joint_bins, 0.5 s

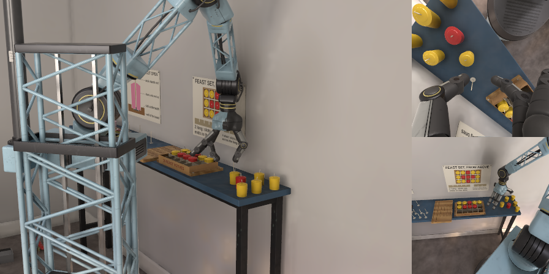R joints 84 38 51 126 -47 39 -93, 442 -332 95, 0 2 -100, -9 100 2, 47, tips 0 -36 176, 30 124 157, 0 34 178, -30 116 164. Torso joints 494. Camera -1497 -778 609, 94 26 -22, 26 -97 0

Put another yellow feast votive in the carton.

143 130 128 125 127 130 112 78 128 128 128 128 128 128 128 128 128 128 128 128 129
